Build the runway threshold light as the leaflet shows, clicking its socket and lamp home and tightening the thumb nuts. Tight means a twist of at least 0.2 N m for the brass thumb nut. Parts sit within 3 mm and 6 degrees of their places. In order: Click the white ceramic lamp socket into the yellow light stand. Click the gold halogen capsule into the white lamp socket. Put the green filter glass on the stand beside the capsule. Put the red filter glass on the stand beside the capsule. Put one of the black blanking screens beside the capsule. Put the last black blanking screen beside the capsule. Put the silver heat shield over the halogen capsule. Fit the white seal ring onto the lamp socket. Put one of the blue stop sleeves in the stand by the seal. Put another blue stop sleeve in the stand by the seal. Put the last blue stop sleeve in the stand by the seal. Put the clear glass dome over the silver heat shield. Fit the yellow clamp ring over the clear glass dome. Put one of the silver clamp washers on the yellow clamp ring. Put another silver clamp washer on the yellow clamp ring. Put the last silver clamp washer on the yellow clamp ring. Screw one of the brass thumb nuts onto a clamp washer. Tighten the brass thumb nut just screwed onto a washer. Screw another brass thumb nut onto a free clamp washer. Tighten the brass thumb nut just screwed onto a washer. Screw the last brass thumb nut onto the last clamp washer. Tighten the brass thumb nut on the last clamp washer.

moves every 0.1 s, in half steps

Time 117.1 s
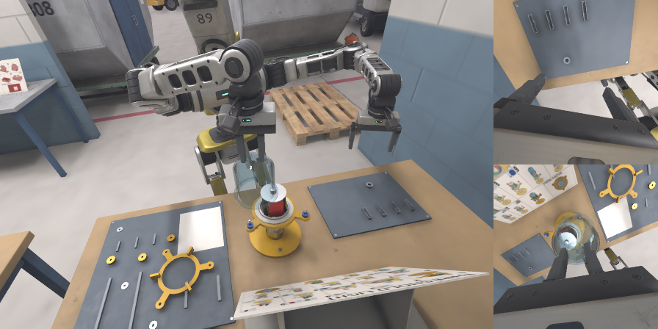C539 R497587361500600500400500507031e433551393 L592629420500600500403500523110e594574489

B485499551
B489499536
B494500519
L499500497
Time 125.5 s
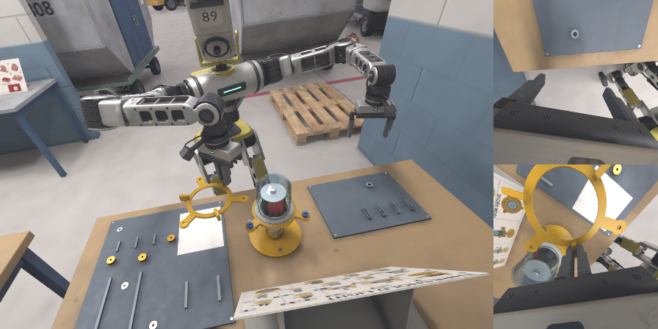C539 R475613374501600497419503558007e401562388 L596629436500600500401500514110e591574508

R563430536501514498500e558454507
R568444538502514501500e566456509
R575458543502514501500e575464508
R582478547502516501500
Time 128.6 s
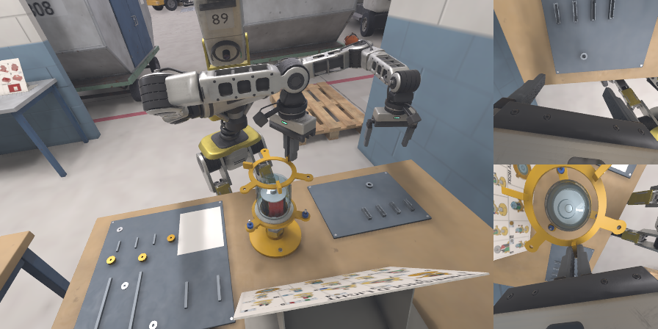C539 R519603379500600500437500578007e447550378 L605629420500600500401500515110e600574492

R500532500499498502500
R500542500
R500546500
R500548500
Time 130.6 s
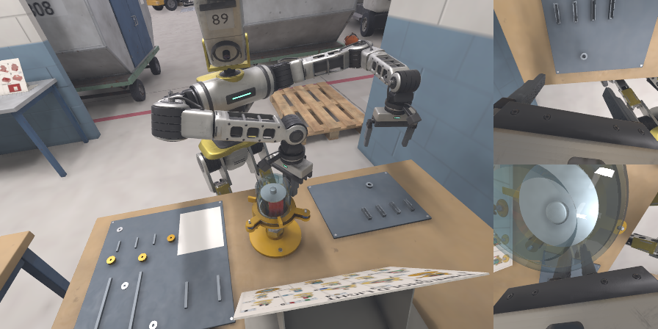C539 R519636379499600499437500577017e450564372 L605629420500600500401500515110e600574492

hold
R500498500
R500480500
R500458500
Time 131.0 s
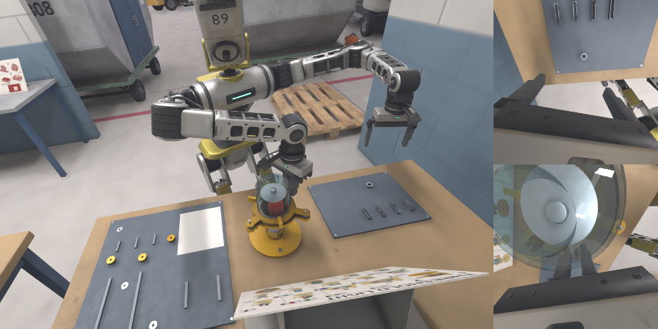C539 R519634379499600499436500577017e449563373 L605629420500600500401500515110e600574492

R500436500
R498418499
R491406500
R479404502e475454515
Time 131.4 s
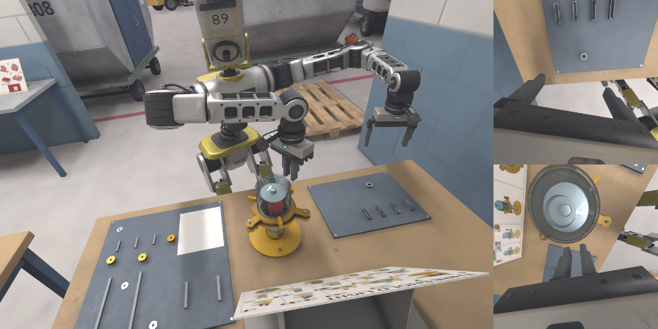C539 R518617379499600499436500577017e447556375 L605629420500600500401500515110e600574492

R452420500
R423442500500500500517
R406474498
R401500500
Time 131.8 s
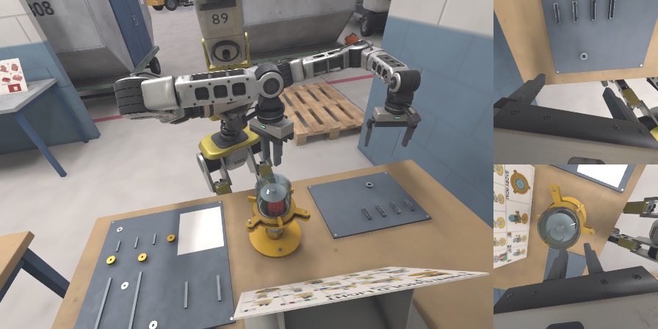C539 R503604379500600499436501577034e431551375 L605629420500600500401500515110e600574492

R401524500
R402540501e404524502
R403546499e406530507
R405544500e406538512
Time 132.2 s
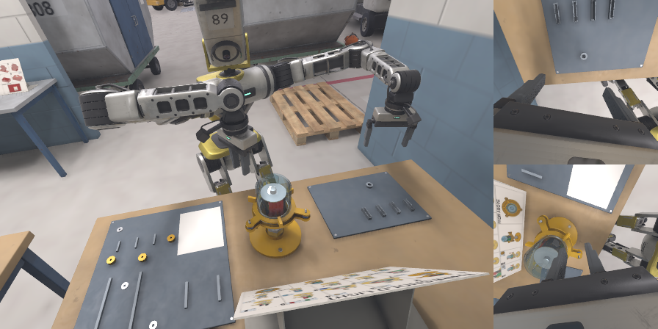C539 R482611379500600499436501577034e410556376 L605629420500600500401500515110e600574492

R405544500e406544518
R405544500e407548525
R404542502
R404542502
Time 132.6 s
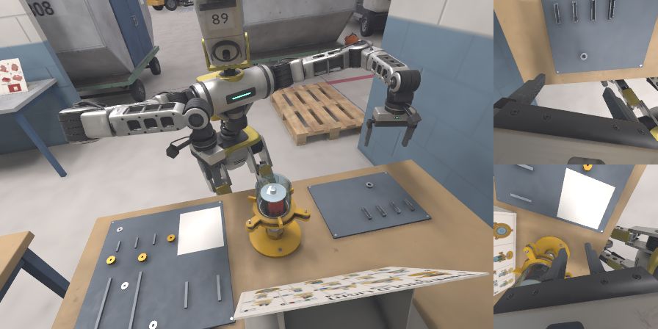C539 R461621379500600499436501577034e389567382 L605629420500600500401500515110e600574492

R405544500
R405544500
R405544500
R405542500
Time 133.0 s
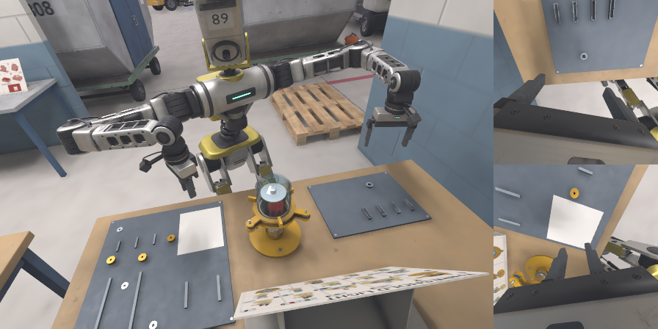C539 R440630379500600499436501577034e370584396 L605629420500600500401500515110e600574492

R403542499
R403544499502500501500e455576602
R405544500e465562605
R405544500e474538603
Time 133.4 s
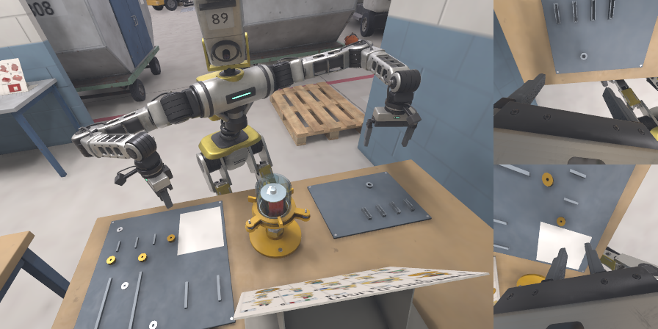C539 R419640380501600500436500577034e359599419 L605629420500600500401500515110e600574492

R403542499e481516597
R403542499e487504591
R405542500e495508582
R405542500e501512569
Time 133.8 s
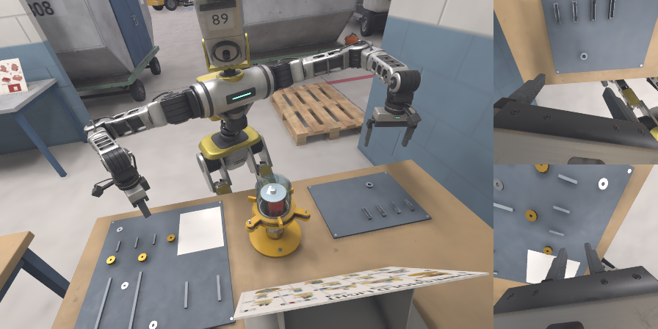C539 R397650380500600500436500577034e357602439 L605629420500600500401500515110e600574492

R405544500e504510557
R405544500e504502544
R412540499e504502535
R423534500e503502521
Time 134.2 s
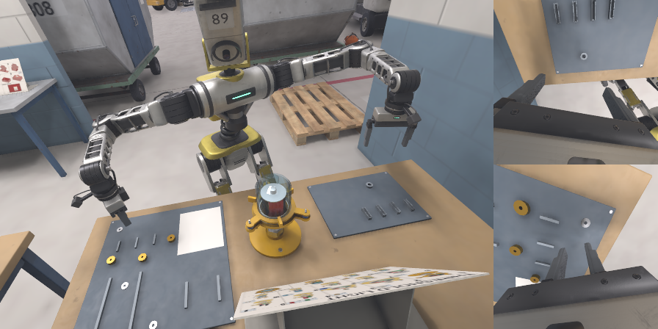C539 R377659380500600500436500577034e358604450 L605629420500600500401500515110e600574492

R443526500e502502514
R462518500e501502507
R480508500
hold
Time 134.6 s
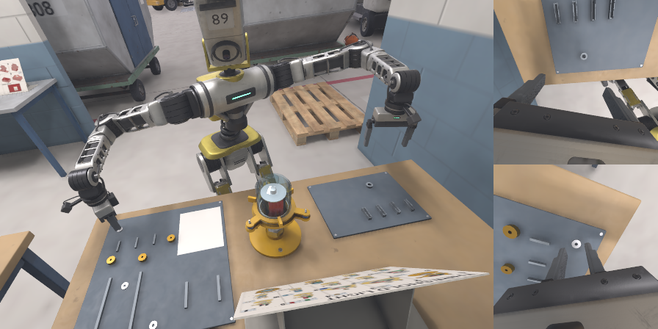C539 R368663380500600500436500577034e358604452 L605629420500600500401500515110e600574492

hold
hold
R502518501
R502534501
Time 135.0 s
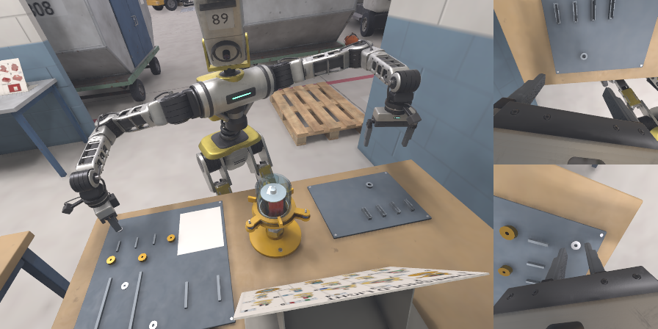C539 R368666380500600500436500577034e358604452 L605629420500600500401500515110e600574492

R500534500
R500526500e503510499
hold
R500504500
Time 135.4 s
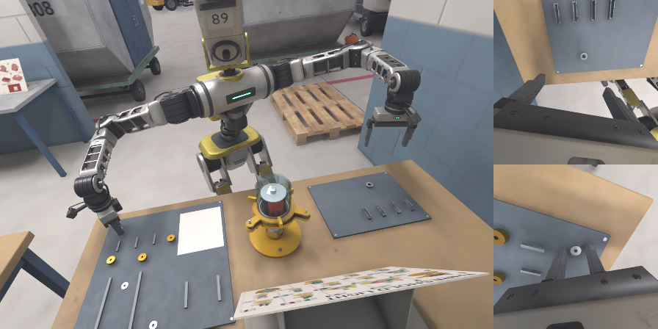C539 R368670380500600500436500577034e358605451 L605629420500600500401500515110e600574492

hold
R500500500500500500466
hold
hold
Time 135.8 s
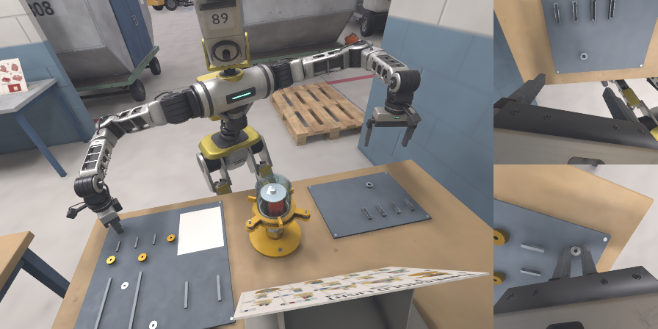C539 R368670380500600500436500577019e358605451 L605629420500600500401500515110e600574492

hold
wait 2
R500488500
R504476500
R529464494500502500500
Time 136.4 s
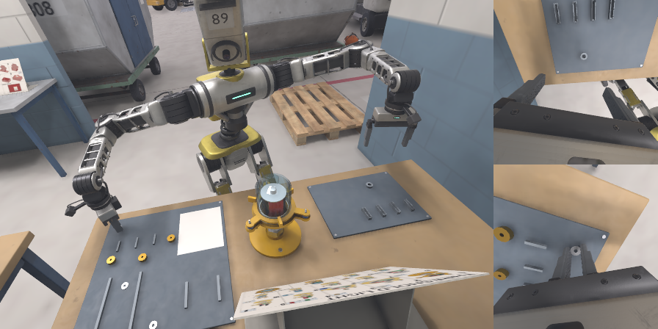C539 R369667380500600500437500577019e358605451 L605629420500600500401500515110e600574492

R559458487e497500479
R582460481500502500500e496500461
R596464478501504498500e495496445
R600466478501504498500e496492432
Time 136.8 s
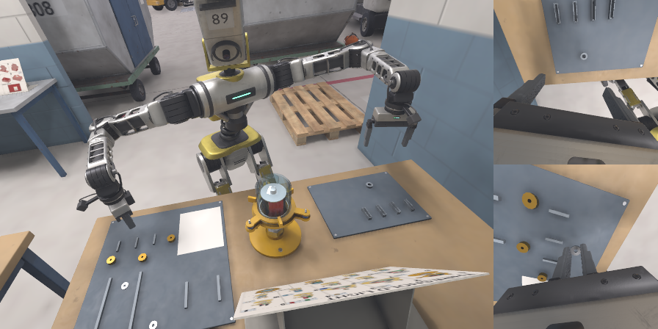C539 R387658376500600500438500579019e357604443 L605629420500600500401500515110e600574492

R600466478500504500500e500490423
R600466478500504500500e505482414
R601466476e511474406
R600466478501504498500e520468399
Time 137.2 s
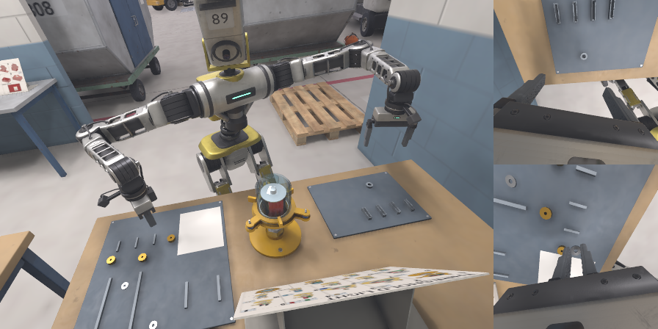C539 R410651371499600500440500580019e358600424 L605629420500600500401500515110e600574492

R600466478
R600466478498504499500
R601466476498504499500
R599466475501504498500
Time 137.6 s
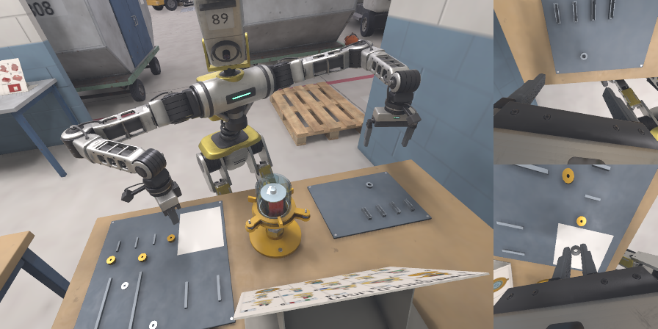C539 R432643366499600500443500582019e366589401 L605629420500600500401500515110e600574492

R600466478501504498500
R600466478
R600466478498504499500e583446430
R601466476e589444440
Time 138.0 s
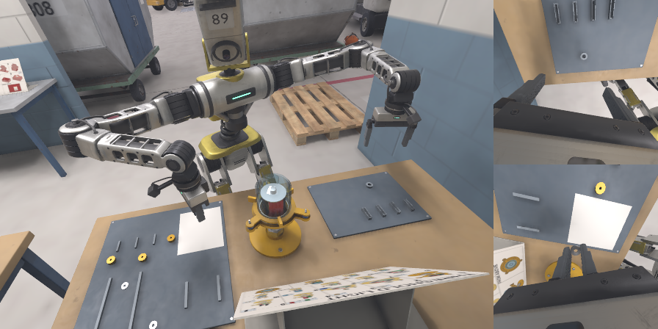C539 R454636361499600500445500584019e383576383 L605629420500600500401500515110e600574492

R601466476500504500500
R600466478
R598466479501502498500
R593468479499504497500
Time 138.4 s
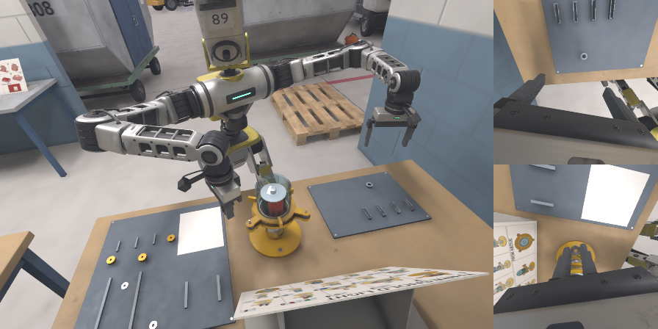C539 R476628356500600501447499585019e404567373 L605629420500600500401500515110e600574492

R584472481
R560488486
R535502492
R515504496
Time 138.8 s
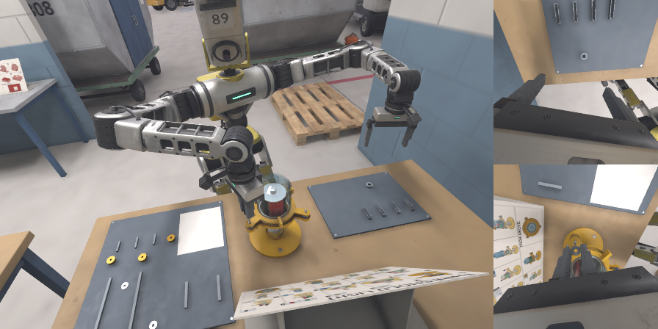C539 R488626353500600500448500585019e417565370 L605629420500600500401500515110e600574492

R505502498500502500500
hold
R498500499500500500500
R498502499
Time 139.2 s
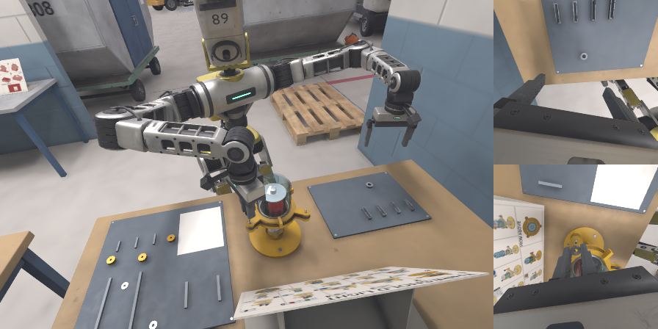C539 R488626353500600500449500586019e418565370 L605629420500600500401500515110e600574492

R498514499
R500526500
R500530500
R500528500
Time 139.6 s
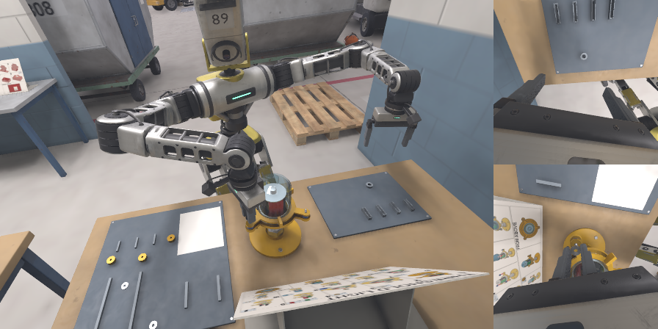C539 R488632353500600500449500586019e418567369 L605629420500600500401500515110e600574492

R500526500e503502499
R500520500e503500499
R500510500
R500504500
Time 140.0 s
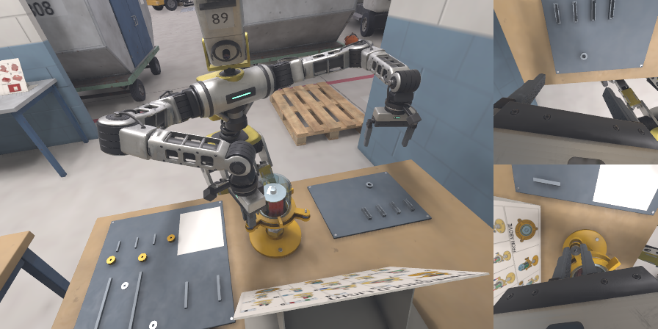C539 R488635353500600500449500586019e418568369 L605629420500600500401500515110e600574492

hold
hold
R498504499
R499510497500500500511
hold
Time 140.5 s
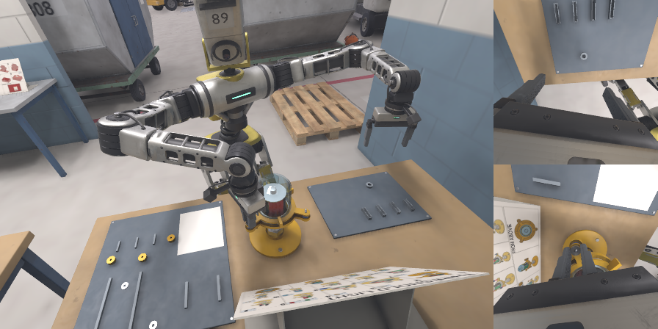C539 R488636353500600500449500586024e418569369 L605629420500600500401500515110e600574492

hold
hold
R500498500
R500482500
R496468500
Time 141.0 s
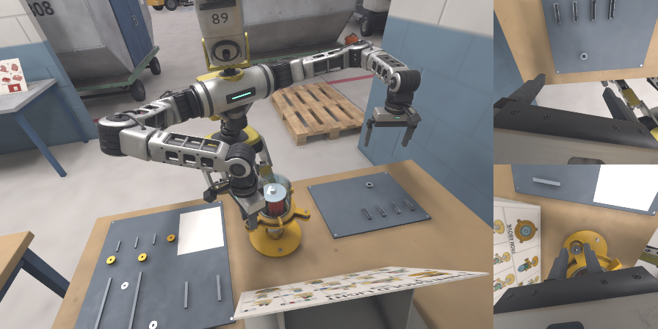C539 R488635353500600500449500586030e418568369 L605629420500600500401500515110e600574492

R470466493500498500500
R441476486
R417502479500496500500
R407528477500496500504
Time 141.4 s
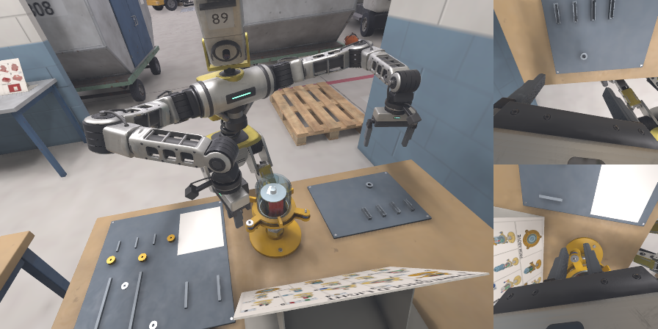C539 R476631350500600500447500585030e407568372 L605629420500600500401500515110e600574492

R405538476500496500500
R405538476500496500500
R403538475501496503500e436524530
R403538475501496503500e441522532
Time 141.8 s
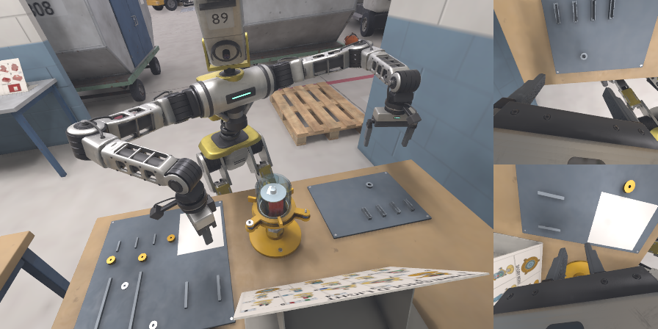C539 R455639345500600500444500583034e391575378 L605629420500600500401500515110e600574492

R405538476500496500500e445526534
R405538476500496500500
R403536475500496500500
R403536475499496502500
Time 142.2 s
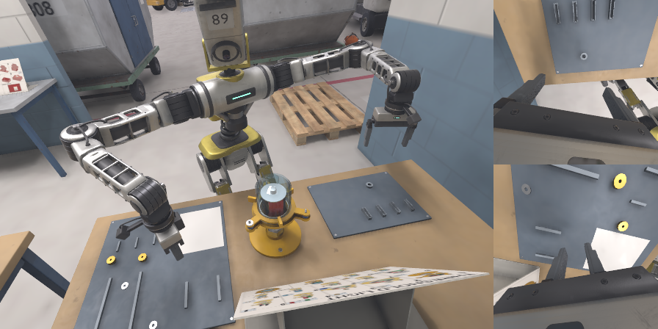C539 R434647339501600500442500581034e379581386 L605629420500600500401500515110e600574492

R405538476499496502500
R405538476500496500500
R405538476500496500500
R405536476500496500500
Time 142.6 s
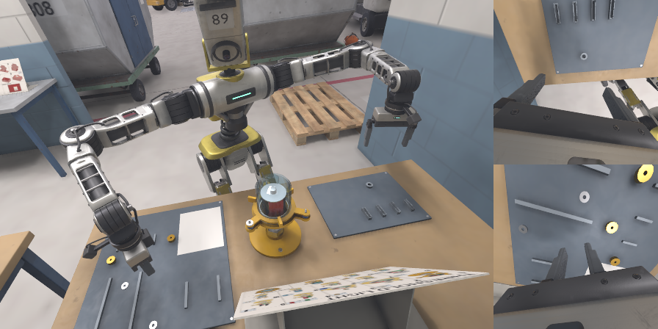C539 R413656334500600500439500579034e373586392 L605629420500600500401500515110e600574492

R412534477499496502500
R422530479499496502500
R441522484
R460514490500498500500
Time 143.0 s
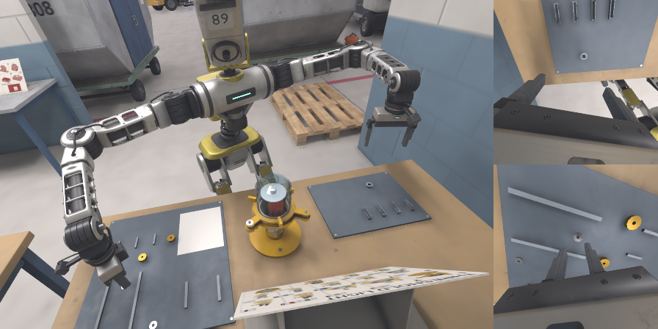C539 R396662330500600500437500578034e371587395 L605629420500600500401500515110e600574492

R480508495
hold
hold
hold
hold
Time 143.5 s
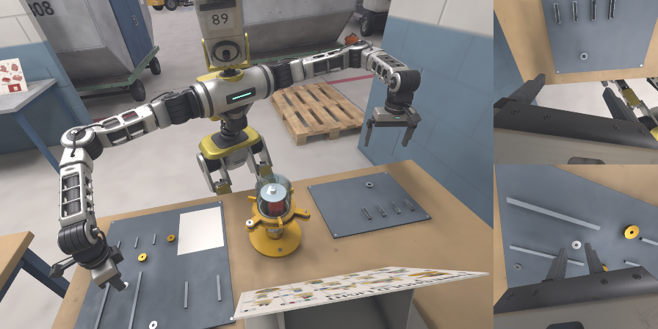C539 R393663329500600500437500577034e371588395 L605629420500600500401500515110e600574492

R501516503
R500532504
R501534503
R502526501
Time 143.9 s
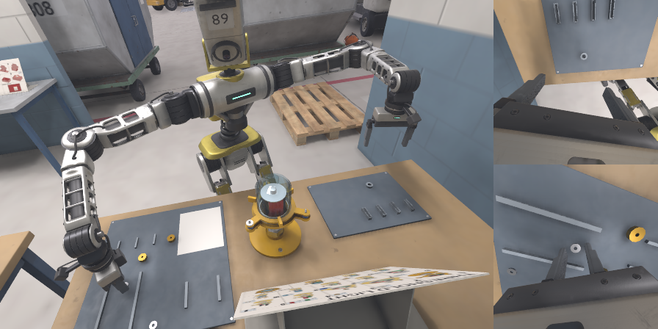C539 R393669330500600500437500577034e372588394 L605629420500600500401500515110e600574492

R500514500
hold
R500500500498500499500
R500500500498500499466
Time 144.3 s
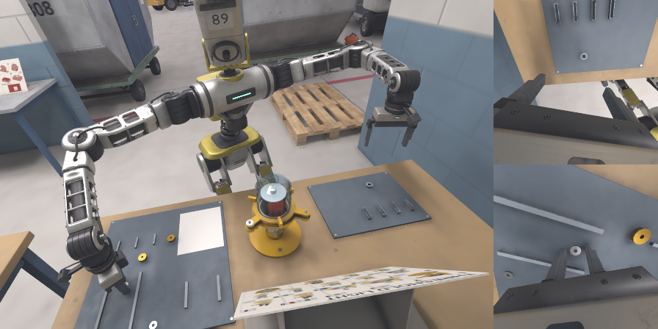C539 R393671330500600500437500577034e372588393 L605629420500600500401500515110e600574492

R500498500500500500500
hold
R501500498
hold
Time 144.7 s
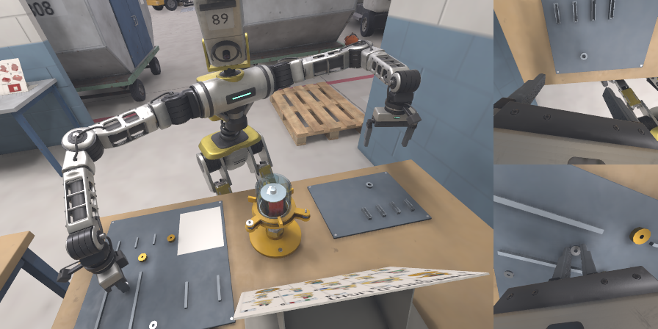C539 R393670330500600500437500577018e372588393 L605629420500600500401500515110e600574492

hold
hold
R500488500
R504474502
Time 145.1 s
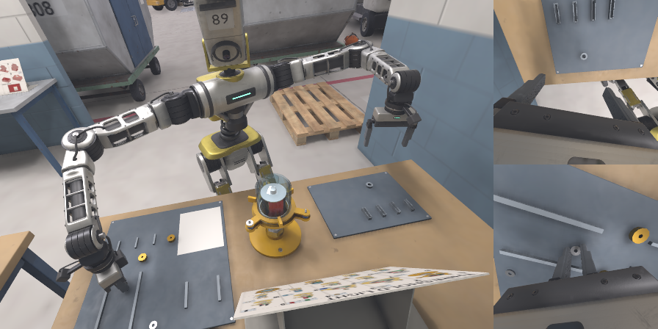C539 R393669330500600500437500577018e372588394 L605629420500600500401500515110e600574492

R525462514500494500500
R549458527500488500500
R566456537500484500500
R578460545500482500500
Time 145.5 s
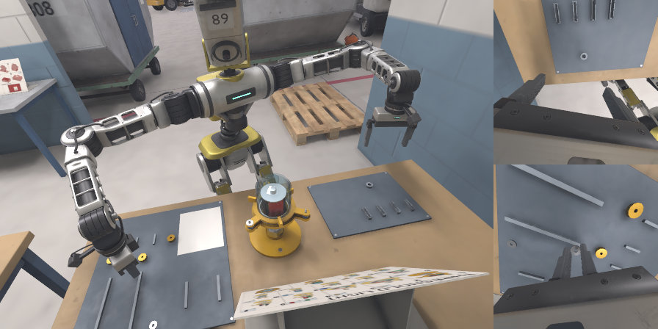C539 R405659336500600499430500571018e369588397 L605629420500600500401500515110e600574492

R582462547502480501500
R584462548502480501500
R584462548501480498500
R584462548501480498500
